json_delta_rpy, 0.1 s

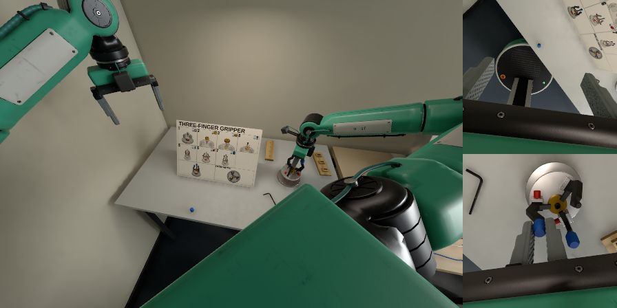R 328 -545 160, 0 0 -100, 41 -91 0, 15. L 578 -50 469, 0 0 -100, 0 -100 0, 110. Base. Camera 120 -48 706, 56 -39 -73, -57 -82 0

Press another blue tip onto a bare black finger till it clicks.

{"right": {"position": {"x": -0.1, "y": 0.1, "z": -4.0}, "grip": 0.00}, "left": {"position": {"x": 0.0, "y": 0.3, "z": 0.0}}}
